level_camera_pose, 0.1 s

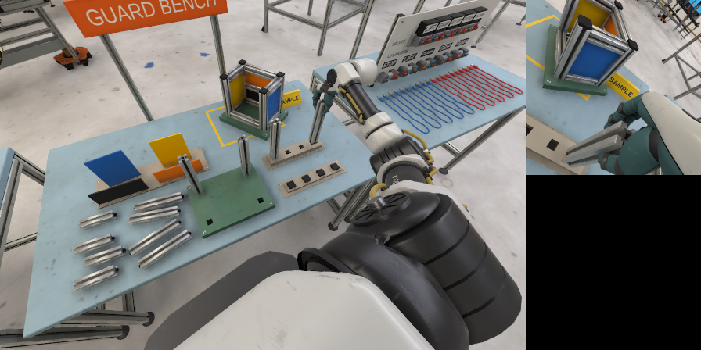R 225 533 685, 0 100 0, -43 0 91, 24, tips 15 25 124, 24 64 125, 7 64 126, -10 42 56, -22 42 51. Base. Head -35 55. Camera 766, 0 82 57, 100 0 0
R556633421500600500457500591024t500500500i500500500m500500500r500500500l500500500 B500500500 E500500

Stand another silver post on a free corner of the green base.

R548632411500600500457500590009t501519495i499492497m500491496l501499501
